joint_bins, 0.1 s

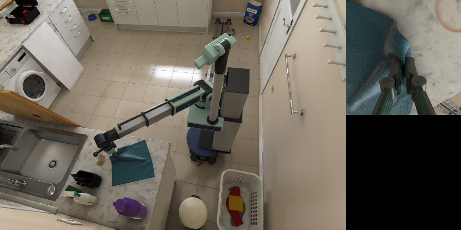R joints -46 99 176 176 0 -99 1, 602 580 66, 0 -1 -100, 71 -70 0, 4. Torso joints 587. Base. Camera -40 925 1323, 20 -49 -85, -97 -22 -10

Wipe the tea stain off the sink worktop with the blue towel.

128 126 134 134 128 130 128 0 128 128 128 128
